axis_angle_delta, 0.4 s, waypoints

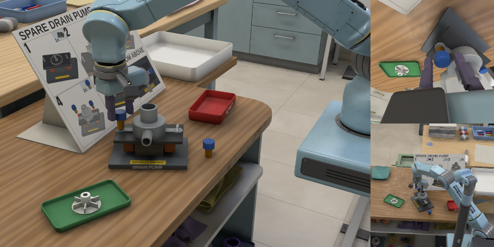R 521 446 109, 1 0 -100, -27 -96 0, 37. Camera -48 1151 547, 43 -78 -46, -87 -49 1

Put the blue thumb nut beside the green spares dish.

position: 1.0 -1.0 0.0; rotation: 0.01 -0.01 -1.00 50.2
